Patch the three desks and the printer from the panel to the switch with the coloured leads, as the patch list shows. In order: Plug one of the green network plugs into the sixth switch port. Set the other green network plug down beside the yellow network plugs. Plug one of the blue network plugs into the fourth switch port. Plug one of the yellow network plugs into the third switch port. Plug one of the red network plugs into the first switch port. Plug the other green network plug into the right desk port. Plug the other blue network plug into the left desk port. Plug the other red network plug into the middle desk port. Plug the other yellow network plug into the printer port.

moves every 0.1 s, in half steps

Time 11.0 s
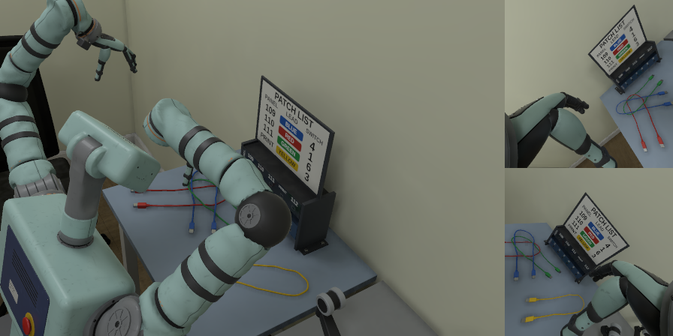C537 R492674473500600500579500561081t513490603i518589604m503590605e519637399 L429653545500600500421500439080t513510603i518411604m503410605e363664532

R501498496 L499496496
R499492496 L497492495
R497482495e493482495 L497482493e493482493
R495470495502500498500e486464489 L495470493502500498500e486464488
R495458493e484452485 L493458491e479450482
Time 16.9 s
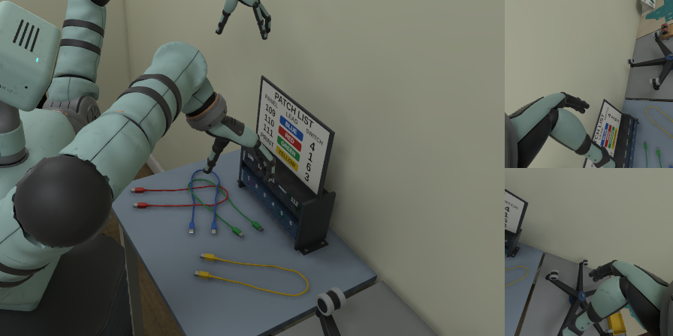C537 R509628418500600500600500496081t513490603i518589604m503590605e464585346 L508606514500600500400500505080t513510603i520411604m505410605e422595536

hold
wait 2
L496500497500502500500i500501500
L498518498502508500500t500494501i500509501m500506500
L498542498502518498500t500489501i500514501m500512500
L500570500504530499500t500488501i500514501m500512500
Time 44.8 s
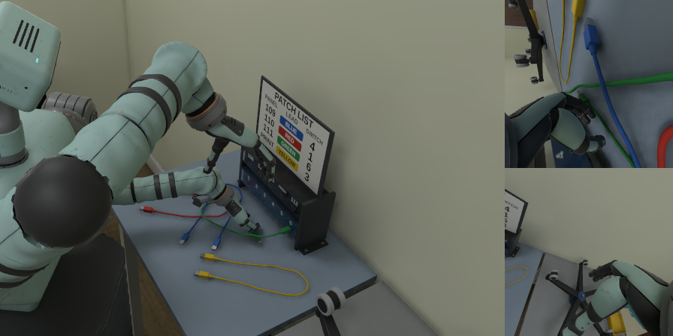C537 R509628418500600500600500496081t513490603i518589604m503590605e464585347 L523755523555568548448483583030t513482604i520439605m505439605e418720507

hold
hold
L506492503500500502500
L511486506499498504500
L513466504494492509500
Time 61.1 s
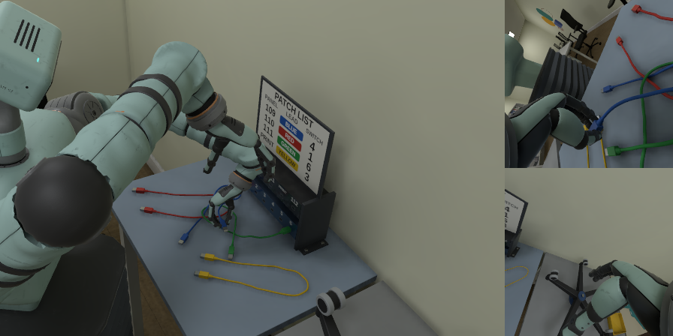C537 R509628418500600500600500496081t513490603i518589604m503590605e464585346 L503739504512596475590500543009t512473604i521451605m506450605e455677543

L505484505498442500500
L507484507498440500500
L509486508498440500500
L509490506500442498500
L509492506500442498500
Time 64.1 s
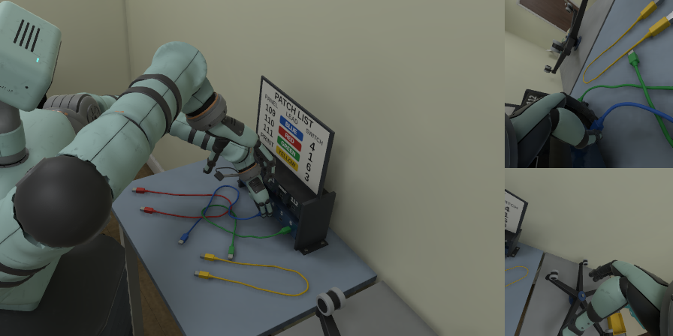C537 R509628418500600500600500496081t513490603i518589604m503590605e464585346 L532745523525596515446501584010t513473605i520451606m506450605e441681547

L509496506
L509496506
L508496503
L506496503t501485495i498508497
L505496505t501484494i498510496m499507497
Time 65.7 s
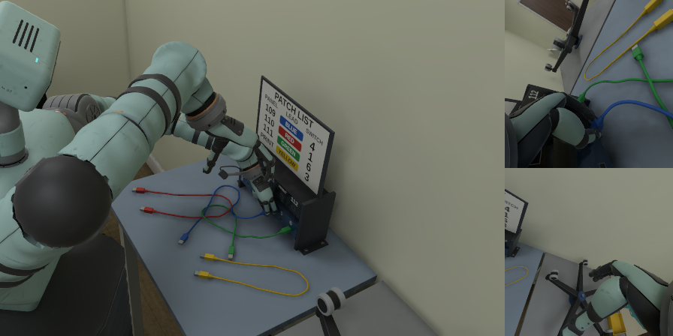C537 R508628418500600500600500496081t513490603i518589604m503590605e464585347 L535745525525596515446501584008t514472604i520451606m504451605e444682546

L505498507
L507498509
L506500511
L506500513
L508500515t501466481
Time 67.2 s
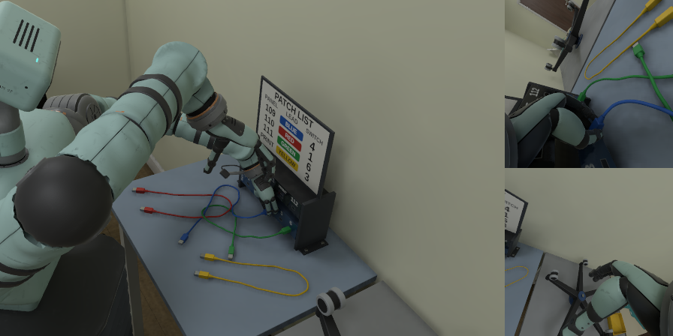C537 R509628418500600500600500496081t513490603i518589604m503590605e464585347 L535745526525596515447501585013t515474604i521448606m505448606e445682545

L492498497500506500500t500502500i500498500m499497500
L489498494502508500500t500503499i500497499m499497499
L487496492502510500500t500502499
L487496492500508500500m500499500
L489496492500506500500t499500500m501500500
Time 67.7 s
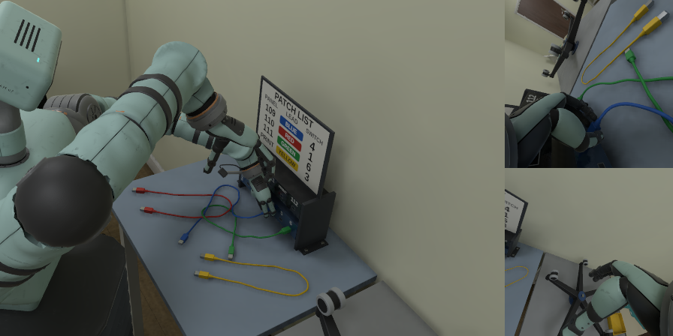C537 R509628418500600500600500496081t513490603i518589604m503590605e464585346 L533745524526596514453500588018t515476603i521445605m504445605e444682546

L493496495500504500500t498500501i499500500
Li499501500m501501500
L498498498
hold
Lt499498500i500503500m501502500
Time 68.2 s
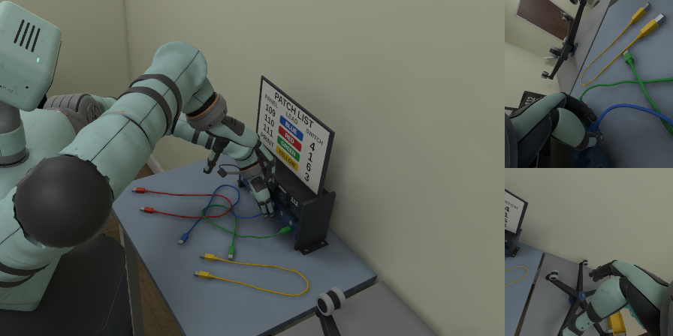C537 R509628418500600500600500496081t513490603i518589604m503590605e464585346 L533745524526596513454500589017t513476604i520446605m505446605e443682546

Lt499496500i500505500m501505500
Lt500496500i500505500
Lt500496500i500506500m500505500
Lt500501500i500506500m499500500
Lt500501500i500504500
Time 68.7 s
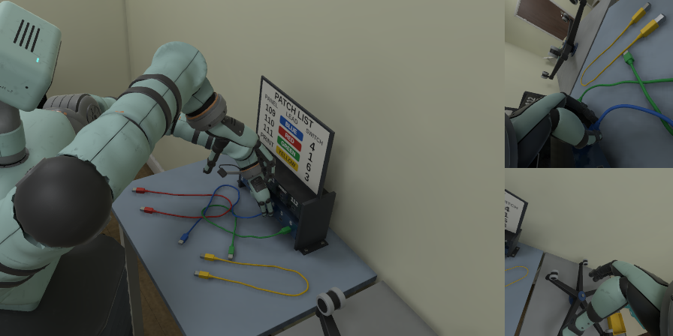C537 R509628418500600500600500496081t513490603i518589604m503590605e464585346 L533745524526596513454500589011t512474605i520452606m505449606e443682546

Lt502485495i498506497m499508496
Lt504471487i497512494m499515493
Lt505463479i496517491m499519490
Lt505465480i497518491
hold
L498496500t505465480i496518491
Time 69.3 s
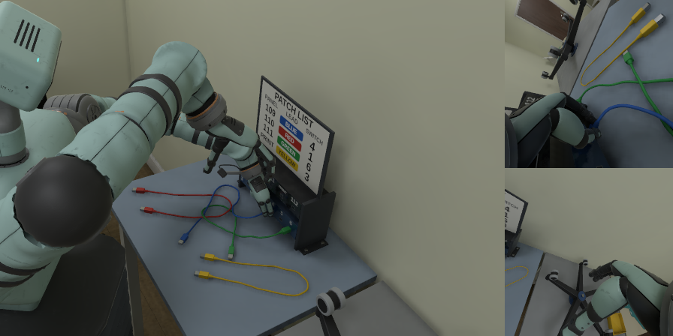C537 R509628418500600500600500496081t513490603i518589604m503590605e464585346 L533745524526596513454500589007t513471604i517452605m505450605e443682546

L502496502
L505496507
L505498507500500500500
L507498509
L509498510
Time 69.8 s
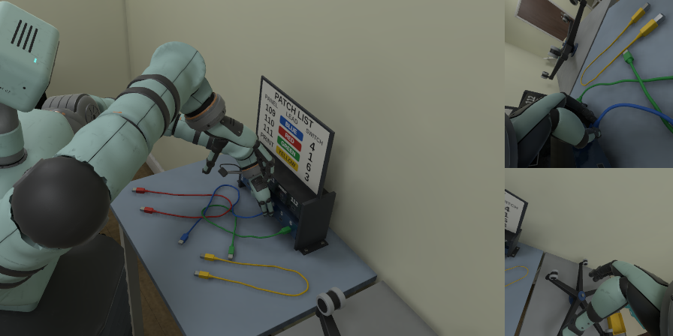C537 R508628418500600500600500496081t513490603i518589604m503590605e464585347 L533745524526596512455501589007t514470604i519452605m506450605e444683545

L510498512
hold
L508498512
hold
hold
L505498507t501481492i498511496m499511495
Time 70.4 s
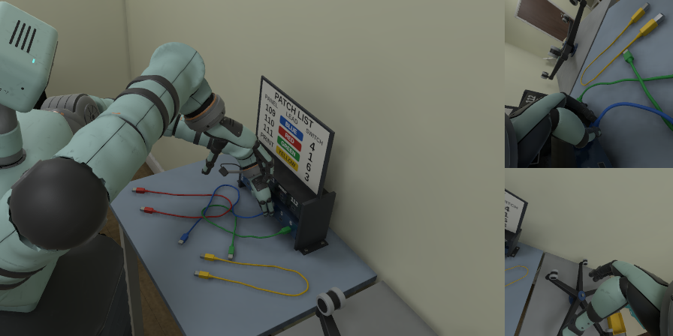C537 R508628417500600500600500496081t513490603i518589604m503590605e464585347 L533745525526596512455500589007t514470604i520451606m506449605e445683544

L500496502t499500500i500501500m500501500
Lt500501500i500499500m500499500
L500494502t500501500i500498500m500499500
L494482497t500501500i499498500m500499500
L487466494500494500500t500502499i499498499m500498499
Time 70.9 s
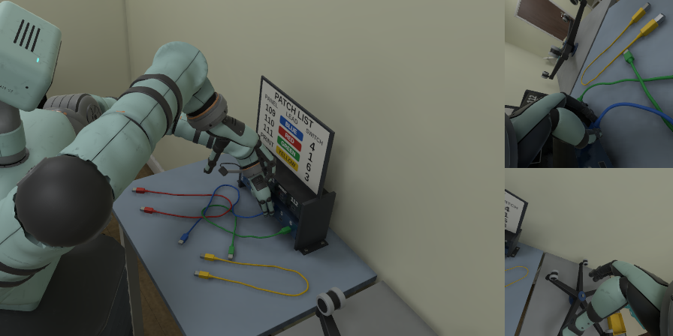C537 R509628418500600500600500496081t513490603i518589604m503590605e464585347 L533744525526596513455500589012t514472604i520448606m506446606e444682546

L478458488502474500500t499509500i500492499m500493499
L469460481502452500500t499510500i500491499
L468470474500440500500t499508501
L472480473498436500500i500497500m499498500
L474488473498434500500
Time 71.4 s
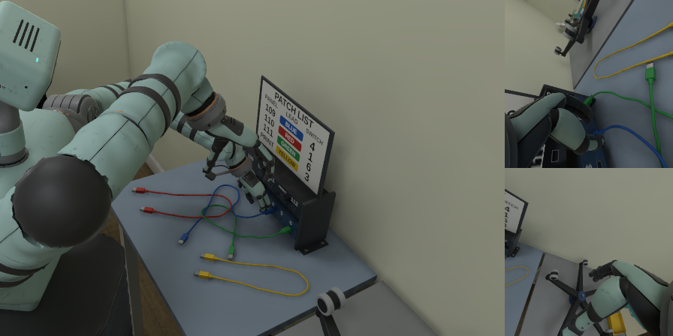C537 R508628418500600500600500496081t513490603i518589604m503590605e464585346 L526736520517596523421499562029t513482604i519439605m506439605e436673552

L474492473498432500500e477560480
L473496469500432500500
L469498466500432500500
L466498462500432500500
L466500462502434500500
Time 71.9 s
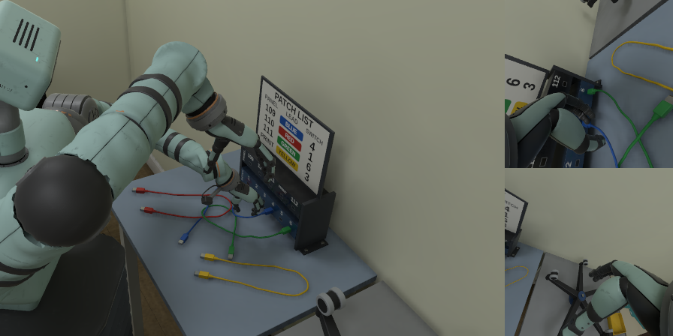C537 R509628418500600500600500496081t513490603i518589604m503590605e464585346 L518736512501596527400500503030t513482605i520439605m505439605e433691543

L464502460502434500500
L465504456502434500500
L463504455502434502500
L463504453502436502500
L463506453502436502500
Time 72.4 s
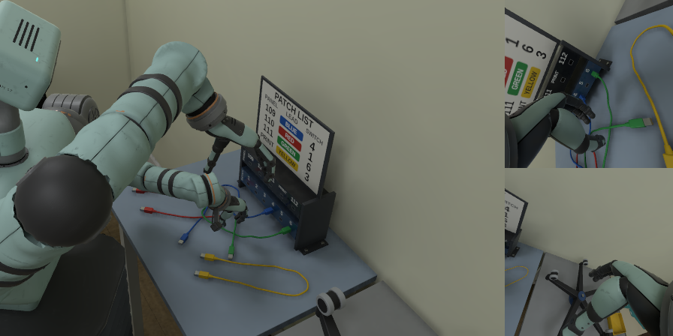C537 R509628418500600500600500496081t513490603i518589604m503590605e464585347 L508737501486596523417501445030t513482605i520439605m505439605e434714517

L461506455502436502500
L461508455502436502500
L464514458502436502500
L470524463502440502500
L475530469500444502500e506496414
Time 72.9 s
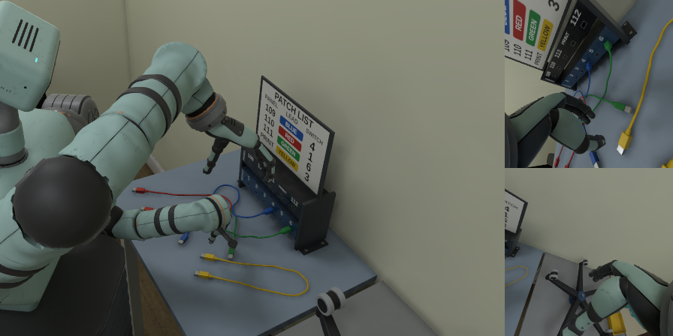C537 R509628418500600500600500496081t513490603i518589604m503590605e464585347 L499739491476596511458500409030t513482605i520439605m505439605e431723478

L485530481500460502500e508496455
L493524493502478502500e507498483
L496512497e505498495
hold
hold
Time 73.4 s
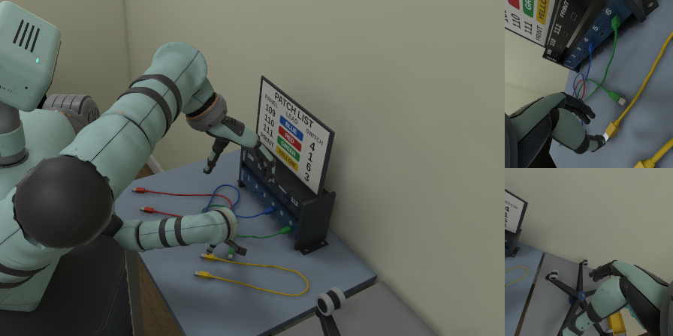C537 R509628418500600500600500496081t513490603i518589604m503590605e464585347 L496746488473596505483501401030t513482605i520439605m505439605e432722472

hold
hold
L500498500
L502500502
hold
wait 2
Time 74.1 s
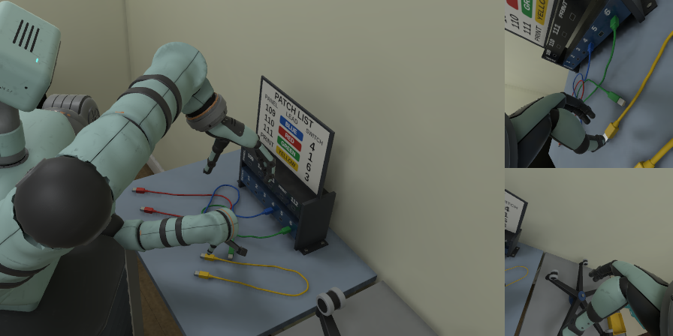C537 R509628418500600500600500496081t513490603i518589604m503590605e464585347 L497746488473596505483500401030t513482605i520439605m505439605e433722473

L498508500
L498522500498500500500
L498532500e499504528
L500538500e499504530
L500532502
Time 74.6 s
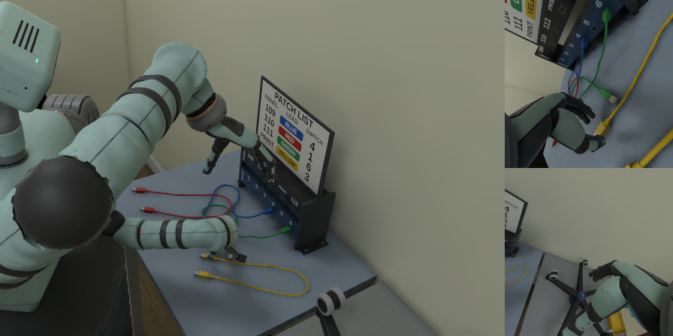C537 R509628418500600500600500496081t513490603i518589604m503590605e464585347 L497753488473596505483500401030t513482605i520439605m505439605e432723477

L498522502
L498510500
hold
hold
hold
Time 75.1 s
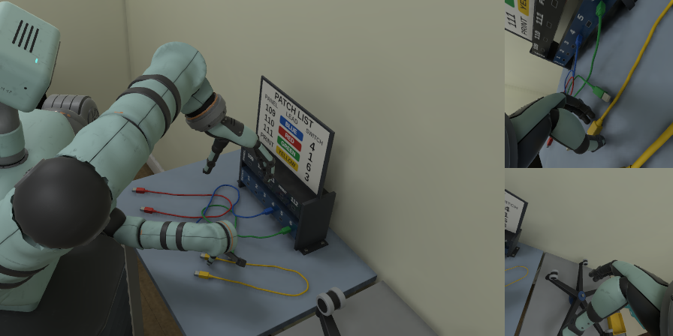C537 R509628418500600500600500496081t513490603i518589604m503590605e464585347 L497756488473596505483500401030t513482605i519439605m505439605e432723479

Lt500496500i501502500m500503500
Lt500494500i501504500m500505500
hold
Lt500495500i500504500m500505500
Lt500496500i500504500m500505500
Lt499496500i500504500m500505500
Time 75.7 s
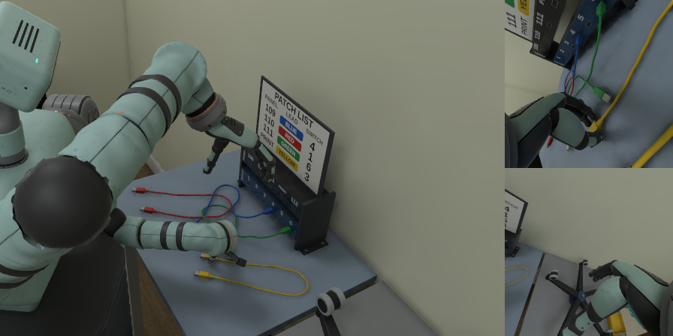C537 R509628418500600500600500496081t513490603i518589604m503590605e464585347 L497756488473596505483500401018t513475605i520443605m505446605e432723479

Lt499496500i500504500m500505500
Lt500496500i500505500m500505500
Lt500501500i500505500m500500499
Li500505500
Li500505500
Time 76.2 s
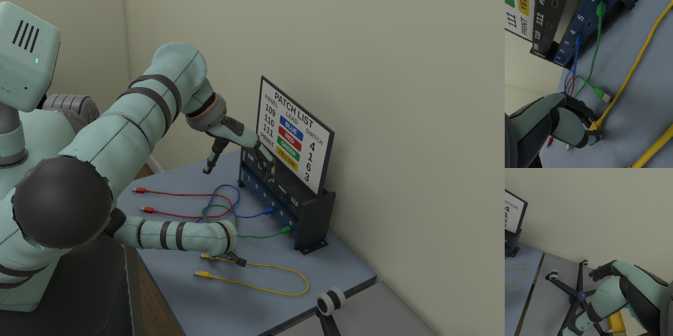C537 R509628418500600500600500496081t513490603i518589604m503590605e464585347 L497756488473596505483500401014t513474605i520448606m505448605e432723479

Li500506500
Lt500498499i500503499m500499500
Lt501490497i499503498m500502499
Lt502483495i499506497m500506498
Lt502479493i498509497m500508497
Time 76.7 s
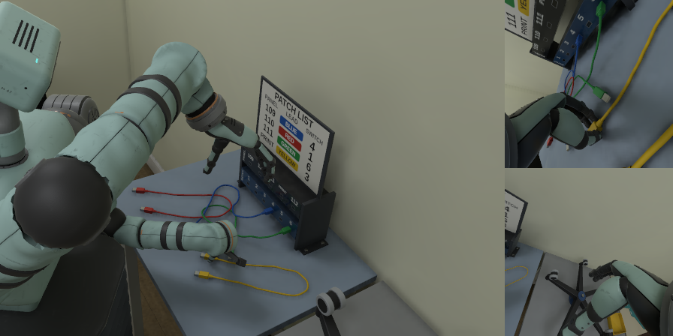C537 R509628418500600500600500496081t513490603i518589604m503590605e464585347 L497756488473596505483500401011t513473604i520450605m505448604e432723479

L498496500t502482494m500508497
L498482500i498510497
L500462502500502500500t502486495i499509497m499507497
L504440511500512498500t502488496i499507497m499506498
L509428522500526500500t502487496i499508497
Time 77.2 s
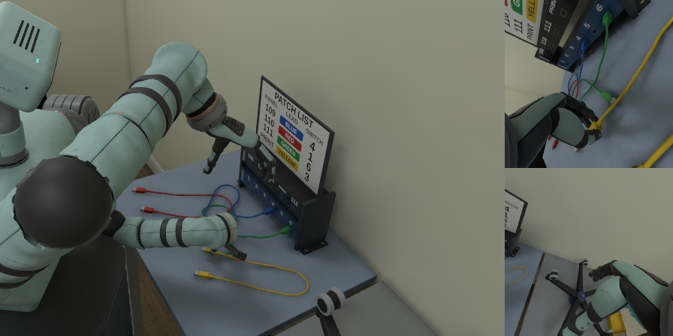C537 R509628418500600500600500496081t513490603i518589604m503590605e464585347 L497751488473596505481499402010t512472604i520450606m505449605e432723477

L513436533500538500500
L518452537500548500500t502485495m500507497
L518468537502554500500t502483494i498509497
L514480535502556500500t502482493m500508496e492484608
L513486533500556500500
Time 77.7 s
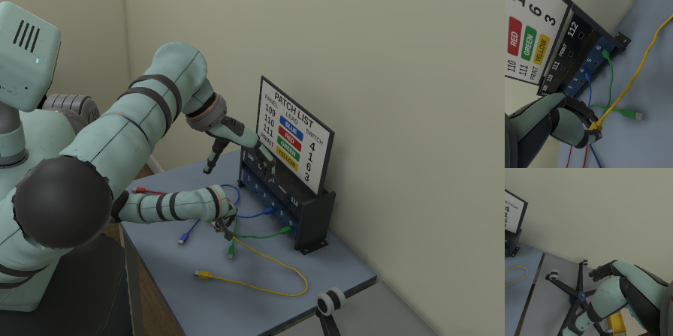C537 R509628418500600500600500496081t513490603i518589604m503590605e464585347 L502738499478596517438500421010t513472604i520450605m506449605e432721499

L513488531498556500500i498510496
L512492528498556500500
L512494528500556500500
L512494528500556500500
L512494528498556500500
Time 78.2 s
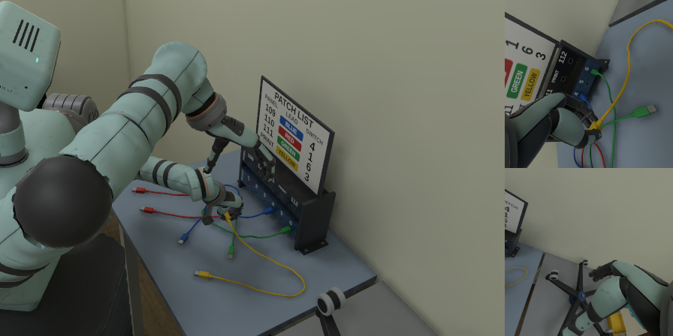C537 R509628418500600500600500496081t513490603i518589604m503590605e464585347 L506736507488596526409500459009t513472604i520450605m506449604e430705531

L512496528498556500500e483410588
L512496528498556500500
L512496528498558500500
L512496526498558498500
L512496526498556498500
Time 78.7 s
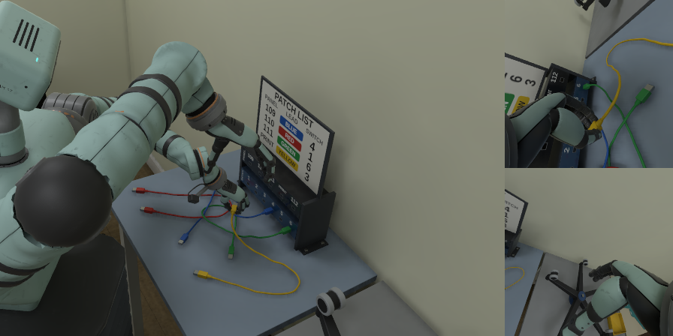C537 R509628418500600500600500496081t513490603i518589604m503590605e464585346 L511736515504596529402499517009t513472604i520450605m506449604e426683549

L512498528498556500500
L511500530498558500500
L514498529498556500500
L514498529498552500500
L513502531498550500500
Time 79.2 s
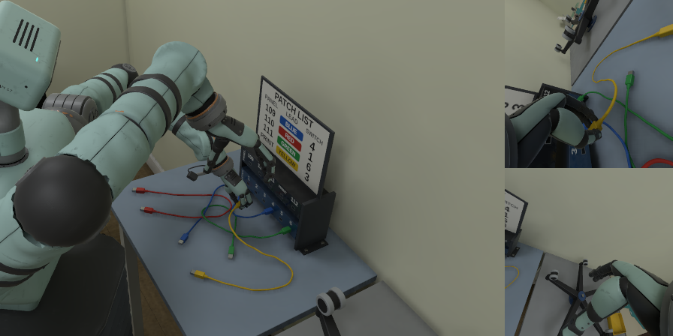C537 R509628418500600500600500496081t513490603i518589604m503590605e464585346 L514737522517596522424499565009t513472604i520450605m506449604e431661556

L521508534498544498500
L529516535500540498500
L528524527500530498500
L527528519
L522520514
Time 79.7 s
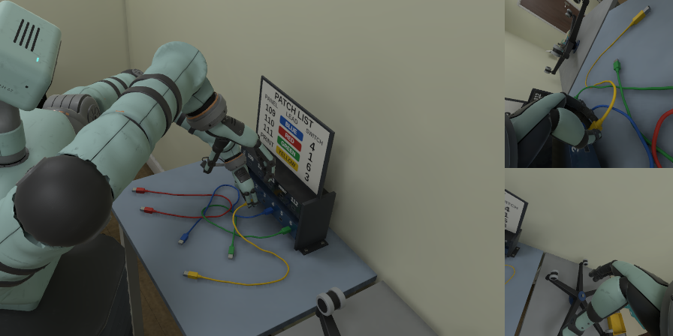C537 R509628418500600500600500496081t513490603i518589604m503590605e464585346 L522743531524596515447500585009t513472604i520450605m506449604e437667553

L515508509500500500500
Lt502486495i498508497m499506497
L500496498t502488497i499507498
Lm499505498
Lt502488496
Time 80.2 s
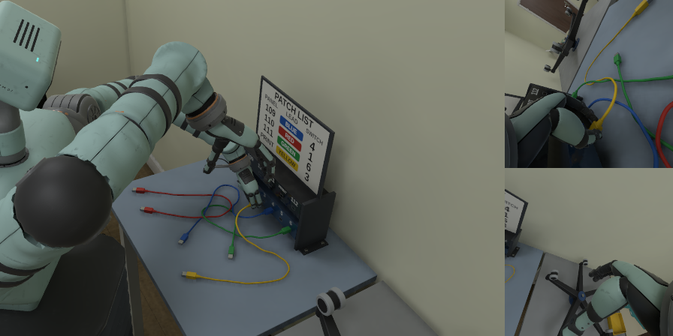C537 R509628418500600500600500496081t513490603i518589604m503590605e464585346 L524745532524596515447500585010t513473605i520450605m505450604e438670552

hold
hold
hold
L498494498
hold
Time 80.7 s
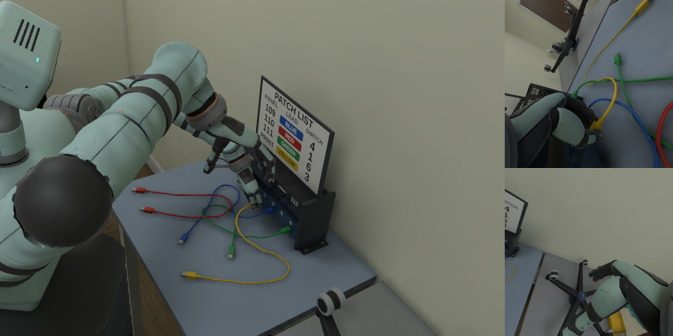C537 R509628418500600500600500496081t513490603i518589604m503590605e464585346 L524744532524596515447500585010t513472604i521450605m505449604e438670552

hold
L502496500500498500500
L508498503498498500500
L511498506
L511496506
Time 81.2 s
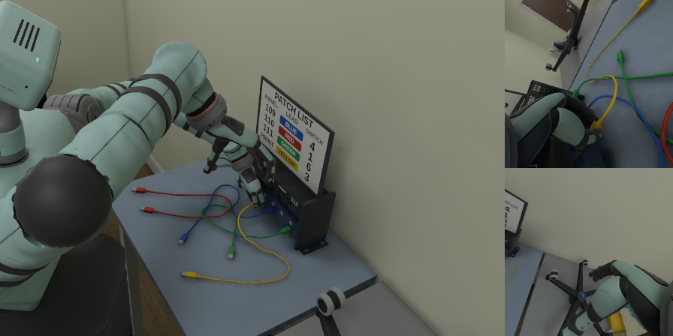C537 R509628418500600500600500496081t513490603i518589604m503590605e464585346 L526745533524596514446501584010t513472604i521450605m505449604e439671552

L509496506
L506496503
L504496503t500486495i498508497m500506497
Lt500484495i498509497m500507497
L502496502t500483494i497510496m500508497
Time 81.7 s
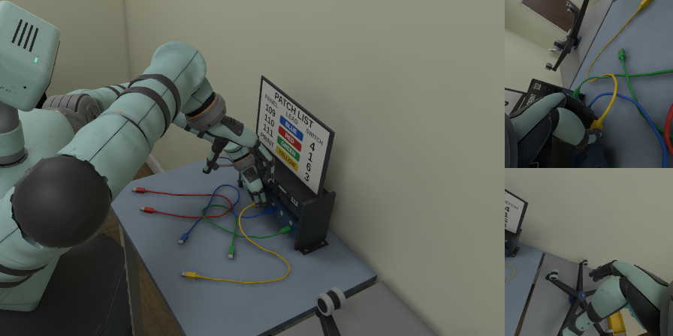C537 R508628418500600500600500496081t513490603i518589604m503590605e464585346 L527745533524596514446501584010t515472604i521450605m505449604e441672551

hold
Lt500479491i497512495m499510495
Lt502469484i497518492m499515492
Lt503466482i497519491m499516491
Li497520491m498516491
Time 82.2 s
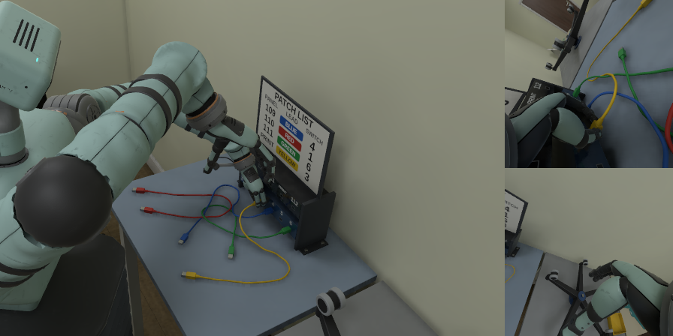C537 R509628418500600500600500496081t513490603i518589604m503590605e464585346 L528745534524596514446501584008t514471604i521450605m506450604e441672551

Lt503466481i496519491
L502496502
L503496505
L503496505
L505498507
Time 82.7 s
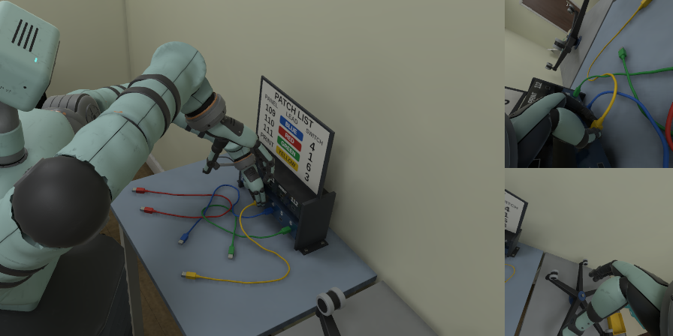C537 R508628418500600500600500496081t513490603i518589604m503590605e464585346 L528745534524596514446501584008t514471604i519450605m508450604e441672551

L507498509
L508498512
L508500512
L508500513m496518490
hold
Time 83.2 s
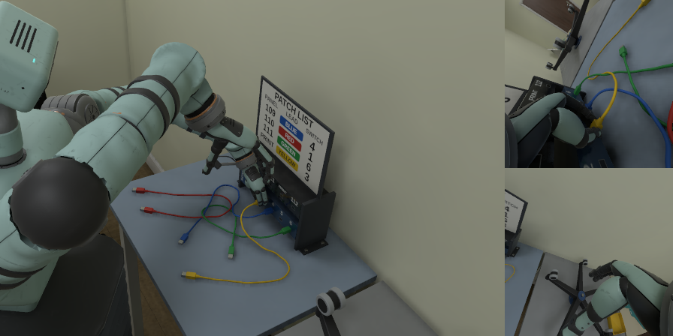C537 R508628417500600500600500496081t513490603i518589604m503590605e464585347 L529745535524596514446501584008t514470604i519449605m505449604e442674550

hold
Lt502468483m500518491
hold
L503498509t501475489i499516494m501513494
L501498504t500491497i500506498m499505498
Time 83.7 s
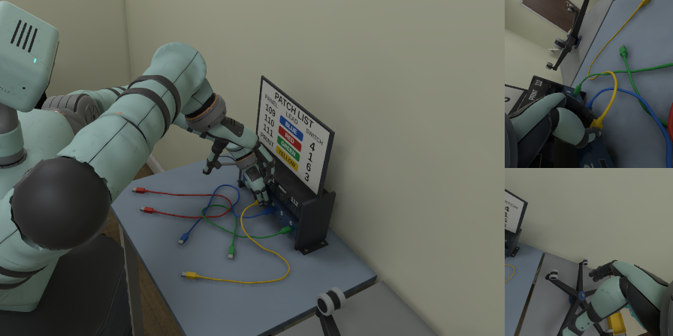C537 R508628418500600500600500496081t513490603i518589604m503590605e464585347 L529745535524596514446501584009t515471604i520449605m505449604e442674550

L498498500t500501500i499500500m498500500
Li498499500m498499500
L498494500t500501500i499498500m499498500
L492482497t500502500i500498500m499498500
L483466491502498500500t499507500i500495500m499495500
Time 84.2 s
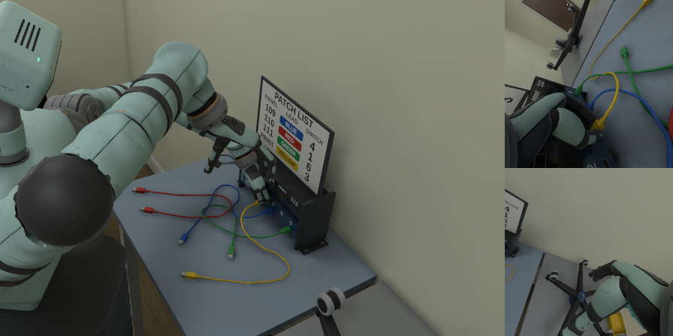C537 R509628418500600500600500496081t513490603i518589604m503590605e464585347 L528743535524596514446501584015t515473604i518446606m503446605e441672551

L461456477502490500500t499509500i501492499m500491500
L443452466500480500500i501494499m502494500
L436468471500470500500t499504500i501497500
L438486482500464500500m502500500
L440496484498460502500e462478508
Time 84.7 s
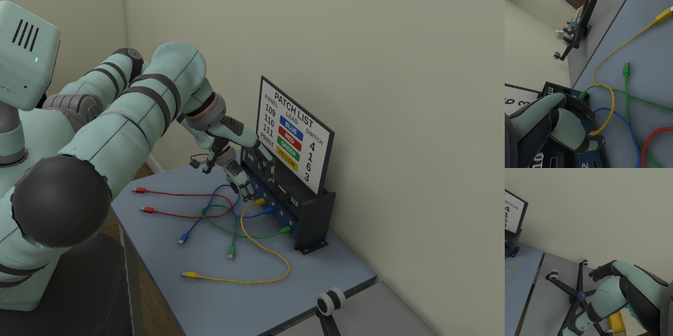C537 R508628418500600500600500496081t513490603i518589604m503590605e464585346 L514735529519596521427500568029t513482604i520439605m505439605e433652556

L436500483498452502500e426530508
L432500493500444498500e411560501
L433496503503438496500
L432498505502438498500
L433500503504438501500
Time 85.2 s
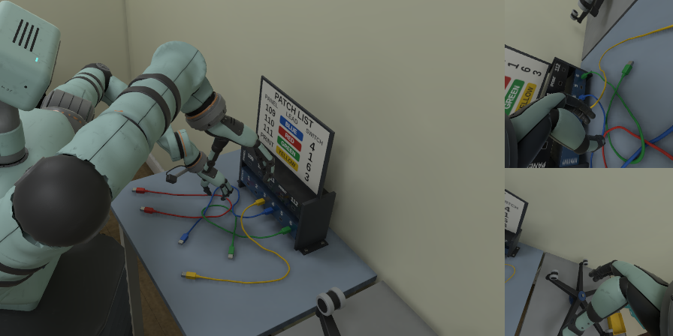C537 R508628418500600500600500496081t513490603i518589604m503590605e464585346 L495736529507596528402501521030t513482604i520440605m505439605e412665556

L433502503504438501500
L433502503504438501500
L433502503504438501500
L433504503504440503500
L431504503502440502500
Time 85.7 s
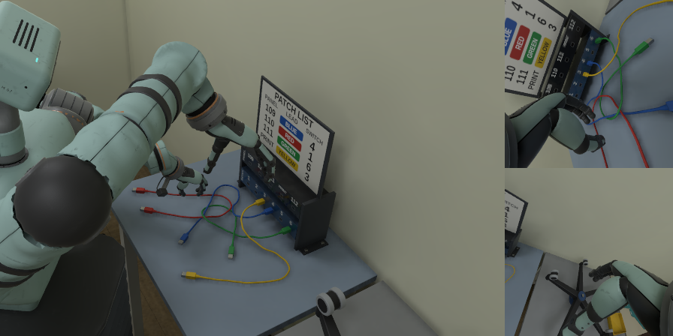C537 R509628418500600500600500496081t513490603i518589604m503590605e464585346 L477737530490595528406501465030t513482604i520440605m505439605e396682547

L431504501502438502500
L431504501503438505500
L433504501503440505500
L433506501501440504500e468566414
L433508501501440504500e473562406
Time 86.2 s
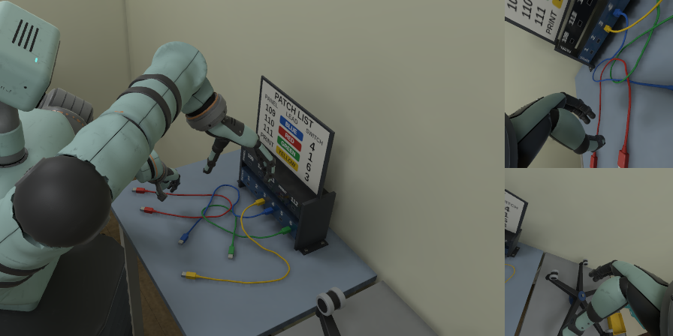C537 R509628418500600500600500496081t513490603i518589604m503590605e464585347 L458738531475595519441501419030t513482604i520440605m505439605e384700528

L437514502501440504500e482560400
L447524501501442504500e496554402
L462530500499452504500
L478530496499466504500
L493524495499482504500
